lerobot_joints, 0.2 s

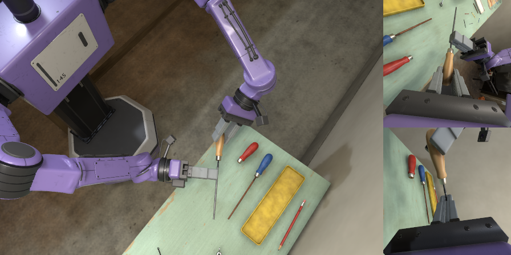R joints 117 15 29 102 -45 70 55, 652 -43 106, 89 46 0, 5 -9 100, 4. L joints 119 16 33 64 29 -74 151, 614 60 120, -8 -69 -72, -75 -43 49, 24. Torso joints 669. Camera 696 -222 902, -20 31 -93, 84 55 0
{"right_j1.pos": 116.5, "right_j2.pos": 14.6, "right_j3.pos": 29.0, "right_j4.pos": 102.1, "right_j5.pos": -44.8, "right_j6.pos": 69.9, "right_j7.pos": 55.0, "right_grip.pos": 4, "left_j1.pos": 119.0, "left_j2.pos": 15.7, "left_j3.pos": 33.4, "left_j4.pos": 64.1, "left_j5.pos": 29.3, "left_j6.pos": -73.5, "left_j7.pos": 150.7, "left_grip.pos": 26, "t1.pos": 669.0}

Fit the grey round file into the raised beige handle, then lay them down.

{"right_j1.pos": 123.8, "right_j2.pos": 14.9, "right_j3.pos": 29.3, "right_j4.pos": 104.4, "right_j5.pos": -32.5, "right_j6.pos": 50.1, "right_j7.pos": 60.4, "right_grip.pos": 0, "left_j1.pos": 125.8, "left_j2.pos": 15.0, "left_j3.pos": 30.6, "left_j4.pos": 74.0, "left_j5.pos": 22.1, "left_j6.pos": -58.2, "left_j7.pos": 141.0, "left_grip.pos": 0, "t1.pos": 669.0}
